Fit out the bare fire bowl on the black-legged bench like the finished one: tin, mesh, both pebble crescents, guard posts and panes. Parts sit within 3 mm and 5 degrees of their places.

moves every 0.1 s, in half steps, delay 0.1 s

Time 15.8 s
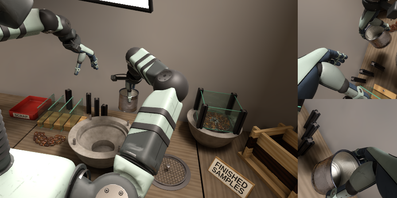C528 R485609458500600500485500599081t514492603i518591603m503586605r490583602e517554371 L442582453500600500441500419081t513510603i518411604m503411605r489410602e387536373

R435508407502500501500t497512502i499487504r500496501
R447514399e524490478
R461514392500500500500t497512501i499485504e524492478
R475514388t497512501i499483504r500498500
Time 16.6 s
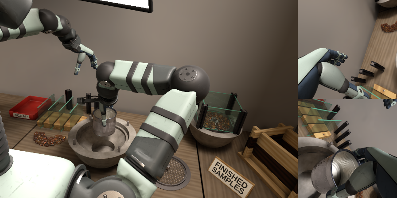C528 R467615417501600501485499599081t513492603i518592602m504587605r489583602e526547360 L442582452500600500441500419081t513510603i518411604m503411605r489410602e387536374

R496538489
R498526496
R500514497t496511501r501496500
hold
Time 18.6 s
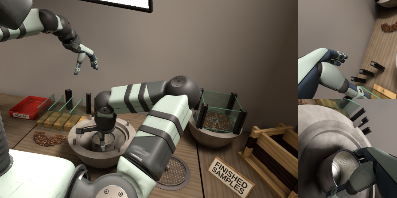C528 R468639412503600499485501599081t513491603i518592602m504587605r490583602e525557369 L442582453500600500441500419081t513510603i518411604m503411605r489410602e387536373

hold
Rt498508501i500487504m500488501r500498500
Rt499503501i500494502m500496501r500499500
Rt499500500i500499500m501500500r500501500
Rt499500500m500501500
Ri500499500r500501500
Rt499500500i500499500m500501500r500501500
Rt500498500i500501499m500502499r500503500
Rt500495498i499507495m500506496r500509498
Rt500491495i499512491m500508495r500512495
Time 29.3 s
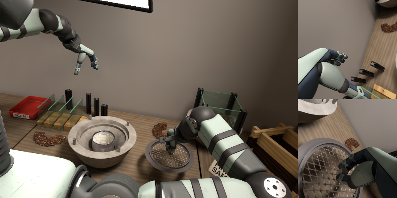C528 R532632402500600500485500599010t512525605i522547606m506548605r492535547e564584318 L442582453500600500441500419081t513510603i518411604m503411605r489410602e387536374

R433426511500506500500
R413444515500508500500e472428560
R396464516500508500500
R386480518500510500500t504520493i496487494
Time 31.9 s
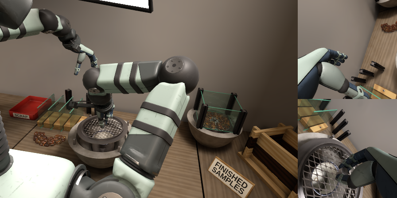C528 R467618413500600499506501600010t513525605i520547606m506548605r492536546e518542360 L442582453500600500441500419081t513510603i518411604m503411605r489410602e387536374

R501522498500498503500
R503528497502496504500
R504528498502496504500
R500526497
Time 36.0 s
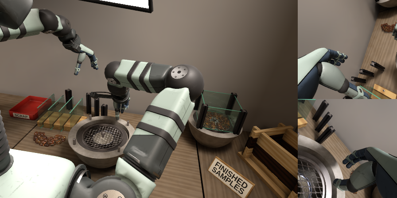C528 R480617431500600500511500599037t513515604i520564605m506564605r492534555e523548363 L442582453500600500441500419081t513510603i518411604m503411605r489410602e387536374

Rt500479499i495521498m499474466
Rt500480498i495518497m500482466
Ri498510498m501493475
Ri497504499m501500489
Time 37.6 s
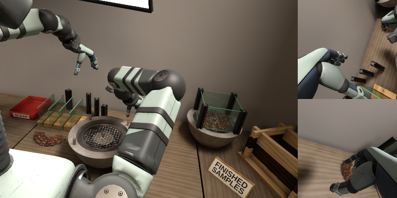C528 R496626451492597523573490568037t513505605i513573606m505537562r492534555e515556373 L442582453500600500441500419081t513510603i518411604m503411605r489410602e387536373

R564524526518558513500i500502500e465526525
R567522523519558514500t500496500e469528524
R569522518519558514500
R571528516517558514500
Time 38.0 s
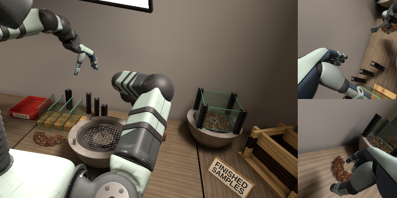C528 R510631459496592538595492530040t513504604i513575605m505536563r492534556e509562378 L442582453500600500441500419081t513510603i518411604m503411605r489410602e387536373

R562536511514550512500
R545548509512536508500
R524550502507520504500
R510542498503510503500
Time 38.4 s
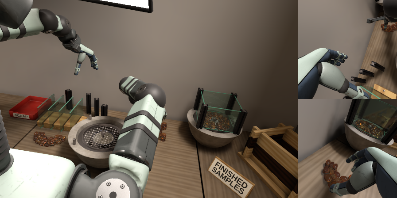C528 R523639462503588548600499494041t513503605i513576606m505536563r492534556e505572383 L442582453500600500441500419081t513510603i518411604m503411605r489410602e387536373

R503526497
R500512497
hold
R497498497
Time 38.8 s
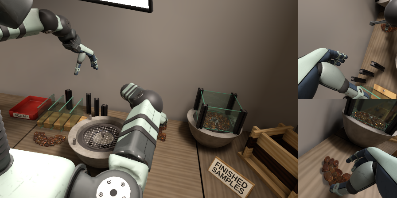C528 R525645463505587549599501489041t513503605i513576606m505536563r492534556e505577385 L442582453500600500441500419081t513510603i518411604m503411605r489410602e387536373

hold
R498510496t500503500i500498500
R498530493t500505500i500496500
R498544493
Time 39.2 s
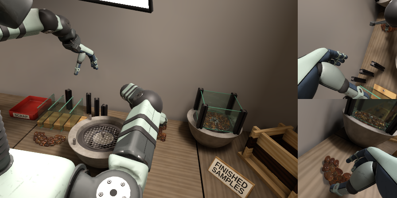C528 R524646463505587549599501489040t513504605i513575606m505536563r492534556e505578385 L442582453500600500441500419081t513510603i518411604m503411605r489410602e387536373

R498546496t500504500i500496500
R500532497t500503500i500496500
R500514497t500503500i500496500
Rt500503500i500501500
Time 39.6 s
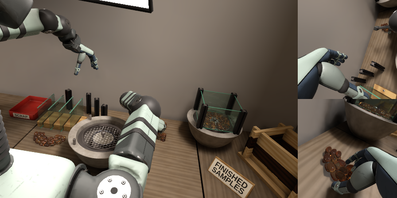C528 R524655462505587549599501489033t513509605i513571606m505536563r492534556e504583386 L442582453500600500441500419081t513510603i518411604m503411605r489410602e387536373

Rt500504500
Rt500504500
Rt500504500
R498502496500500500500t500504500
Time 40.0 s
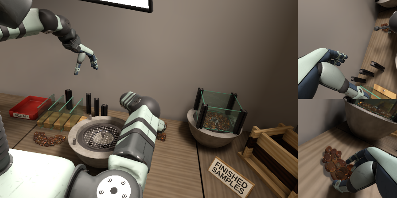C528 R524655462505587549599500489029t513513605i513572606m505536563r492534556e504583386 L442582453500600500441500419081t513510603i518411604m503411605r489410602e387536373

Rt500504500
Rt500502500i500497500m500500499r500500499
Rt500506499i500492500m500500498r500500498
Rt501511498i501488499m500500497
Rm500500497r500500497
Rt500513498i501488499m500500497
R500500497m500500497r500500498
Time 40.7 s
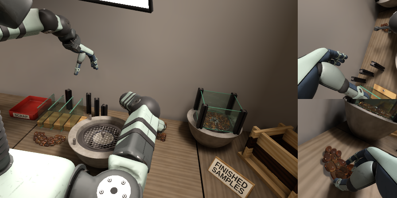C528 R524655462505587549599500489025t513515605i513569605m505537560r492534554e504583386 L442582453500600500441500419081t513510603i518411604m503411605r489410602e387536373

Rr500500498
Ri501488499m500500497r500500498
hold
Rm500500497r500500498
R500486497
R500462497
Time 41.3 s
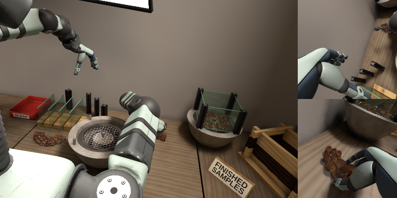C528 R524655462505587549599500489025t513516605i512569605m505537555r492534550e504583386 L442582453500600500441500419081t513510603i518411604m503411605r489410602e387536373

R500434497m500501498r500501498
R500412494
R497402492501494498500
R494400489500488500500
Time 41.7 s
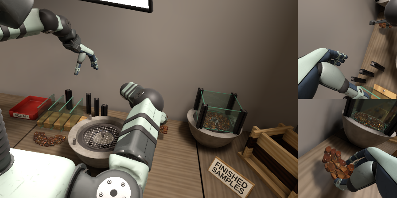C528 R524641462505587549599501490025t512516605i512570605m505538553r492535548e505576384 L442582453500600500441500419081t513510603i518411604m503411605r489410602e387536373

R489408482500474500500r500501499e530422462
R481418473500456500500e556418445
R477434462500442500500
R473452461500434500500
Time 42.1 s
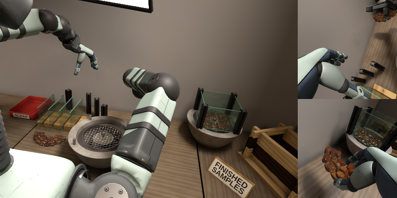C528 R521623458493587549599500514025t512516605i512569605m505538552r491536547e513559376 L442582453500600500441500419081t513510603i518411604m503411605r489410602e387536373

R470472461500432500500
R469484463500432500500
R469490463500432500500
R469494463500432500500
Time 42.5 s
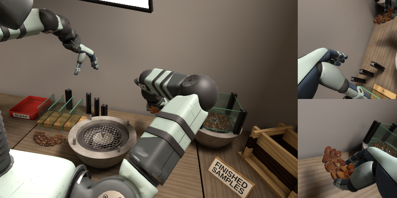C528 R514618450470587539580500560025t512516605i512569605m505538552r491536547e531552360 L442582453500600500441500419081t513510603i518411604m503411605r489410602e387536373

R469494463499432502500
R468494464500432500500
R468496464500432500500e542532470
R466496466500432500500t502513498
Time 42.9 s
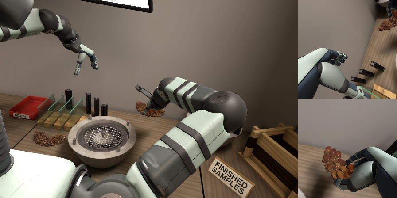C528 R507617442454587520541501591025t512516605i512570605m505538552r491536547e544556348 L442582453500600500441500419081t513510603i518411604m503411605r489410602e387536373

R466494466500432500500
R465494464500430500500
R465494464502430501500
R465496464502432501500
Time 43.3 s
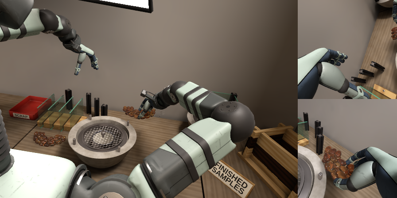C528 R500617434450586495491501600025t513516605i512570605m505538552r491536547e549560345 L442582453500600500441500419081t513510603i518411604m503411605r489410602e387536374

R465496464500432500500
R462494465500432500500
R460494463500432500500
R460494463500432500500
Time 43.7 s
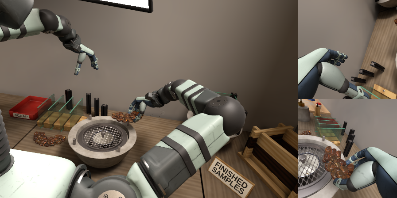C528 R493616426458586472444500583025t513516605i512570605m505538552r491536547e546560350 L442582453500600500441500419081t513510603i518411604m503411605r489410602e387536374

R460496463500432500500
R460496460500432500500
R460496460500432500500
R462496462500432500500
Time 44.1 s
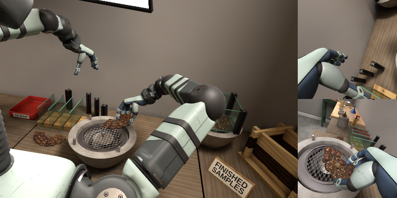C528 R486616418477586455411499545025t513516605i512570605m505538552r491536547e537557359 L442582453500600500441500419081t513510603i518411604m503411605r489410602e387536373

R466506468500444500500
R479518479500466500500
R489520488499484502500
R497516495
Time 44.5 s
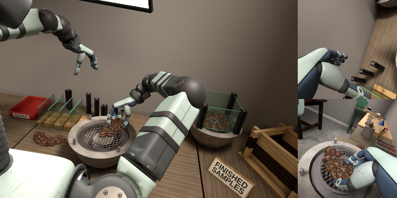C528 R481618412493586450401499512025t513516605i512570605m505538552r491536547e528556366 L442582453500600500441500419081t513510603i518411604m503411605r489410602e387536373

R500508497
hold
hold
hold
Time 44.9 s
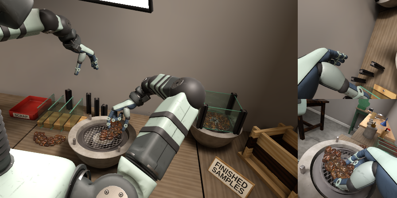C528 R481620412493586450401499511025t513516605i512570605m505538552r491536547e527557367 L442582453500600500441500419081t513510603i518411604m503411605r489410602e387536373

hold
hold
R497498497
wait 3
R500508497
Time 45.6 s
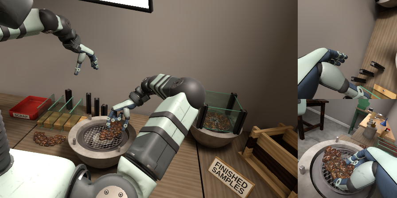C528 R480620412493586450401499511025t513516605i512570605m505538552r491536547e527557367 L442582453500600500441500419081t513510603i518411604m503411605r489410602e387536373

R500518497
R500526497501498498500
R498524499
R497520497
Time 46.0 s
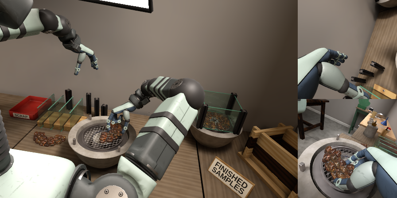C528 R481624412494586450401499511025t513516605i512570605m505538552r491536547e527558368 L442582453500600500441500419081t513510603i518411604m503411605r489410602e387536373

R498518496
R498516496
R498512499
hold
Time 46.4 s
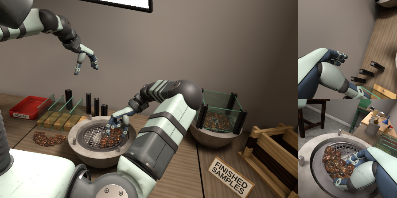C528 R481628412494586450401499510025t513516605i512570605m505538552r491536547e527560369 L442582453500600500441500419081t513510603i518411604m503411605r489410602e387536373

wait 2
R500500497t500506499i500494500
Rt499500500i500499500
Rt500499500i500501500
Rt500499500
Rt500499500i500501500
Rt500499500
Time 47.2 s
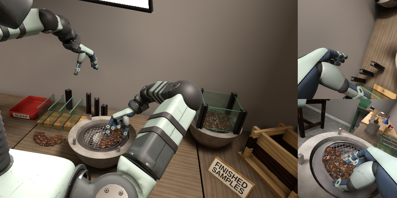C528 R481629412494586450401499510028t513514605i512572605m505538552r491536547e527560370 L442582453500600500441500419081t513510603i518411604m503411605r489410602e387536373

Rt500498500i500501500
R497498497
hold
R497496497i500499500
R500484497
R500464497t500499500i500498500m500499502r500499502
R497452497t500497500i500498500m500499504r500499504
R497452497i500498500m500499505r500499504
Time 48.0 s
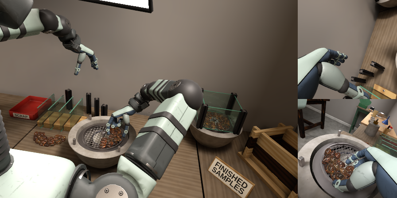C528 R481627412494586450401499510030t513513605i512572605m505538553r491536547e527559369 L442582453500600500441500419081t513510603i518411604m503411605r489410602e387536373

R498464499i500498500m500500505r500499504
Rm500500505r500499504
R500496497m500500504
Rm500500503r500499502
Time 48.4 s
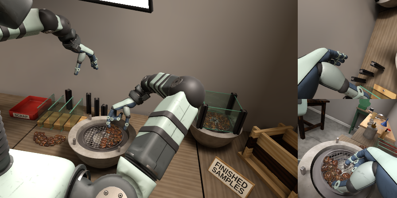C528 R481619412494586450401499510031t513510605i512569605m505536559r492534553e527556367 L442582453500600500441500419081t513510603i518411604m503411605r489410602e387536373

Rr500500501
Rr500500501 Lm500501500
Li498500500m500513500r500507501
Li497500500m500540488r500532497
Li496500500m501547471r501553476
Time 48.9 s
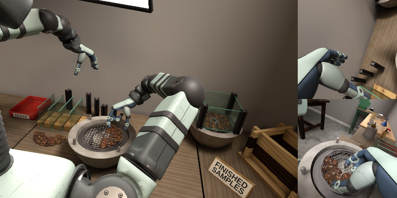C528 R481619412494586450401499510031t513510605i512569605m505536562r492534555e527556367 L442582453500600500441500419081t513510603i518411604m503411605r489410602e387536373

Li497500500m502536460r502547460
Lm502516468r501524458
Li499500500
Lr501499491
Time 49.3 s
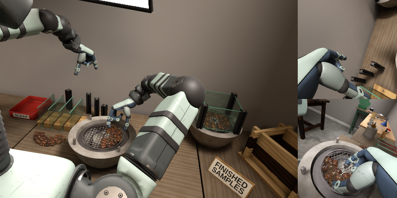C528 R481619412494586450401499510031t513510605i512569605m505536562r492534555e527556367 L442582453500600500441500419061t513510603i513411604m505462568r491466566e387536373

Lr501500497
R507498492504500498500 L491510492500498500500t500497501i500503501
R524496481511500499500 L477528483500492500500t500493501i500507501
R547494467521500497500 L460548470498486499500t500490501i500510501
